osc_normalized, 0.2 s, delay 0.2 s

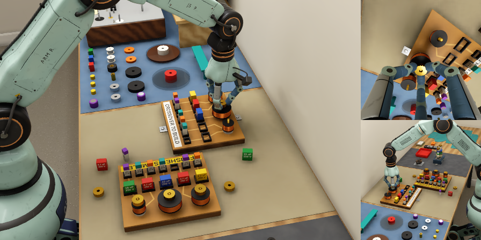R 514 119 69, -1 0 -100, -100 4 1, 19, tips 0 -18 146, 15 9 145, -14 9 146. Base. Camera 224 -832 809, 14 77 -63, 98 -21 -5

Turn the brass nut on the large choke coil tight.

[0.000, 0.000, 0.000, -0.009, -0.002, -0.653, 0.94, 0.000, 0.013, -0.006, -0.017, -0.009, -0.014, 0.014, -0.014, -0.010, 0.000, 0.000, 0.000]
